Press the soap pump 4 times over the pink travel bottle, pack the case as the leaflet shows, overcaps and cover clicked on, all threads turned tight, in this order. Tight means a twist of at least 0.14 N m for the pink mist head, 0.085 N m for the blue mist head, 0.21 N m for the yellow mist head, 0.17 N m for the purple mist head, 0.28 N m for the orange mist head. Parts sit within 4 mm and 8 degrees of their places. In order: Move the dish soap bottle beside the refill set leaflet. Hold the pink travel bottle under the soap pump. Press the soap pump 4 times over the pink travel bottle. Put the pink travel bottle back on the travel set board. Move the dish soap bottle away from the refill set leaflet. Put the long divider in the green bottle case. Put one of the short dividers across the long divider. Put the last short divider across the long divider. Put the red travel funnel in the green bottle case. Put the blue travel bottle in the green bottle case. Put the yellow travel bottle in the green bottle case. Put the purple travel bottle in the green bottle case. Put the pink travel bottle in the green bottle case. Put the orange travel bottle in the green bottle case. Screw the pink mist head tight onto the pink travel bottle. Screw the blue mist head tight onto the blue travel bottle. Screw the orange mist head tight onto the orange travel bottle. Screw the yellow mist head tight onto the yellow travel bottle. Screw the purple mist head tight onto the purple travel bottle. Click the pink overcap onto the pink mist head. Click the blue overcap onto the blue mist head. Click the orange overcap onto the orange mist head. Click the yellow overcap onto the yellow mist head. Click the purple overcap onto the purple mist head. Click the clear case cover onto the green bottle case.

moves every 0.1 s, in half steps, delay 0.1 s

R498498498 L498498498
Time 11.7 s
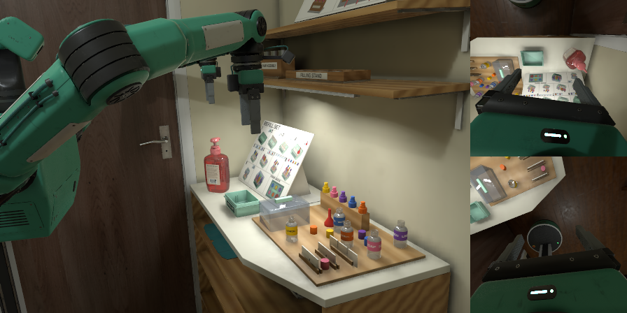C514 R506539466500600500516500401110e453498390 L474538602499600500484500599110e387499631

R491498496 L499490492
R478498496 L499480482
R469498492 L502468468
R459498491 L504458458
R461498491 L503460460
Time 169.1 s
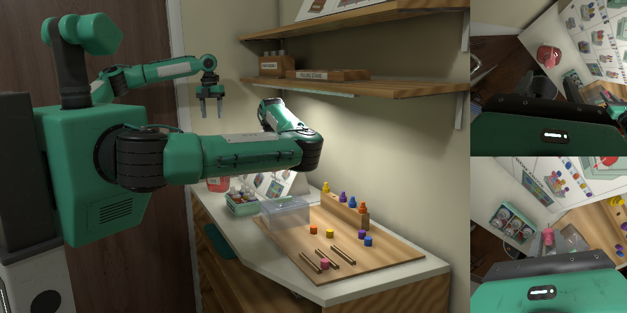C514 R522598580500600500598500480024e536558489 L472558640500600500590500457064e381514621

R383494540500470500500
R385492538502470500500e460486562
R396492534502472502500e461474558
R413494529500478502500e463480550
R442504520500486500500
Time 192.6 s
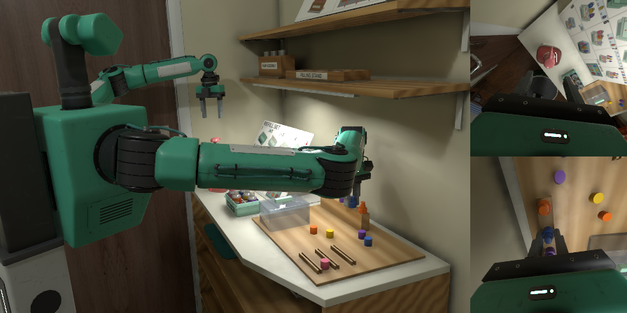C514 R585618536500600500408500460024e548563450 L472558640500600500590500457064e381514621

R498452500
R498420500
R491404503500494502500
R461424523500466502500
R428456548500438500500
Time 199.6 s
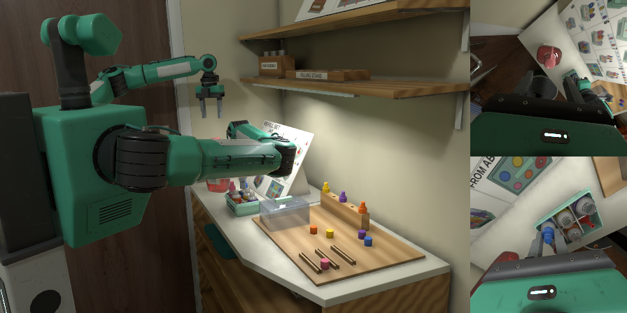C514 R499618596500600501469501405024e524567504 L472558640500600500590500457064e381514621

R501512492498614500500
R501512492498614500500e489528504
R501512492498614500500
R499512494498614500500
R499512494498614502500
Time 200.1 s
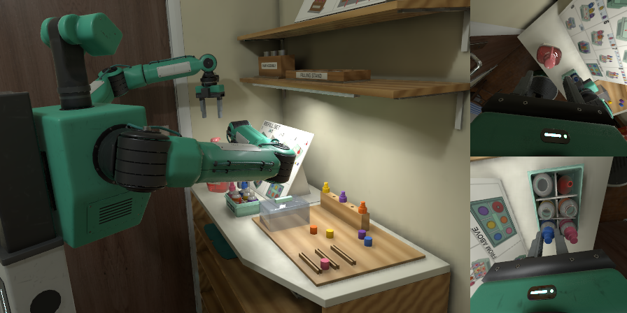C514 R499618595501600501402501482024e522572504 L472558640500600500590500457064e381514621

R497512493498614502500
R499512494500614500500
R497512495500612500500
R497512495500612502500
R496512497500614502500e483534503
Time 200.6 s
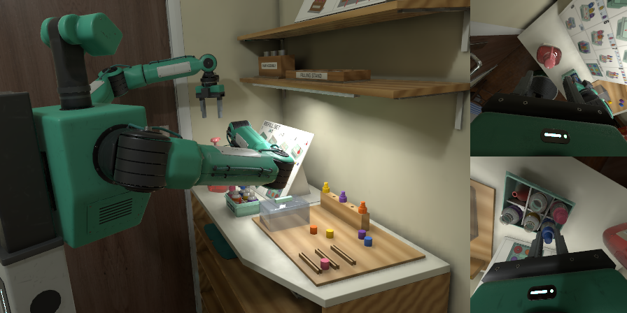C514 R500618595500600500437500578024e521576504 L472558640500600500590500457064e381514621

R496512497500614500500
R496512497500614500500
R498512498500614500500
R498512498500614500500
R498512498502614498500
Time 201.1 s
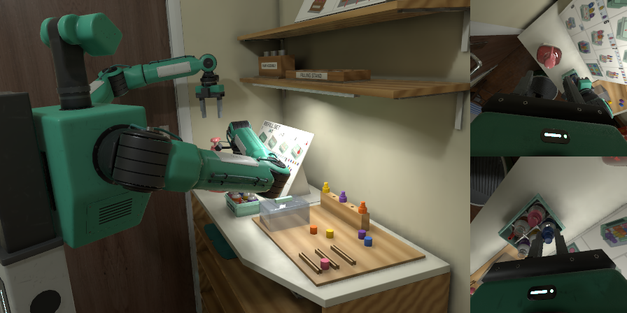C514 R499618595500600500539500592024e517583505 L472558640500600500590500457064e381514621

R498510498500606498510
R500506500500566500508
R500498502500516500500
R500474500502460500500
R499466496502418500500e520458502
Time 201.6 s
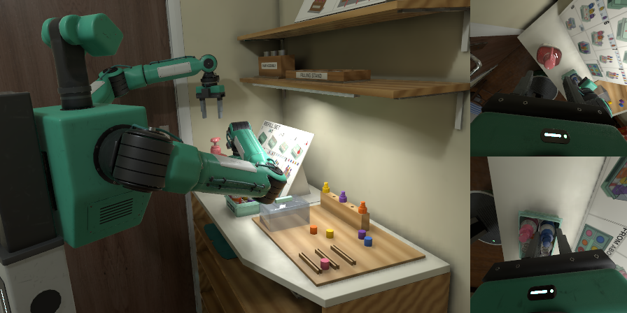C514 R499617596500600500569500572032e516584506 L472559640500600500590500457064e381514621

R501476496500400500500e523452498
R500492498500398502500
R500498498500398502500
R501498496500396502500
R501498496500398502500
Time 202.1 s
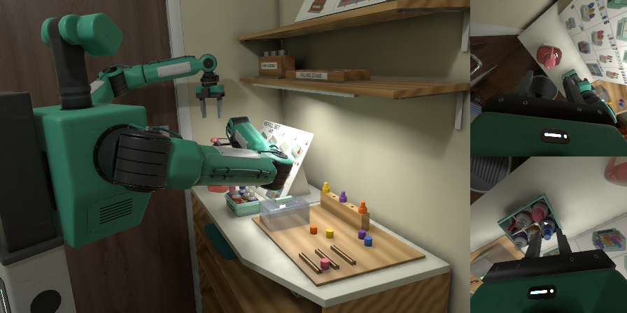C514 R499615595500600499479501598032e520575505 L472558640500600500590500457064e381514621

R500498498502398500500
R500498498502398500500
R498498498500398502500
R499498496500398502500
R501498496500398502500
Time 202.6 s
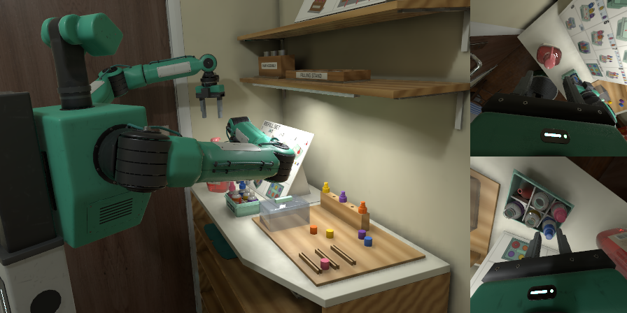C514 R499615595500600500407500537032e522570505 L472558640500600500590500457064e381514621

R501498496500398500500e500494502
R500498498500398500500
R500498498500396502500
R500496498500396502500
R501498496502398502500
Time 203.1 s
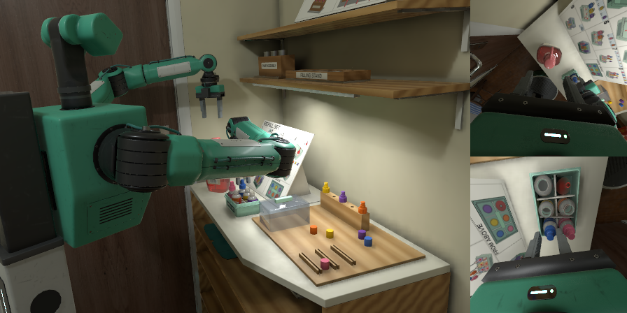C514 R499615595500600499418500443032e523566505 L472558640500600500590500457064e381514621

R501498496502406502468
R501498496500442500500
R498498498500480500500
hold
R498500498500500500500
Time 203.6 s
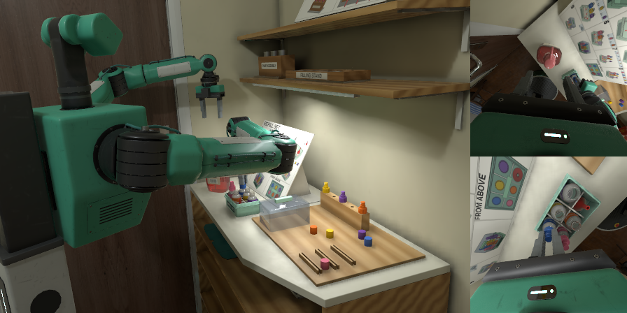C514 R499615595500600500451500413014e524565505 L472558640500600500590500457064e381514621

R499506496
R501512494
R501518494
R501522494
hold
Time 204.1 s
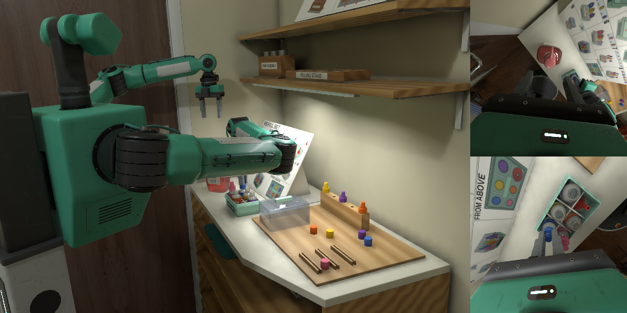C514 R499615595500600501451501413014e524565504 L472558640500600500590500457064e381514621

hold
R501526494
R499532494498508500500
R499532494498544500500
R501532494498582502500
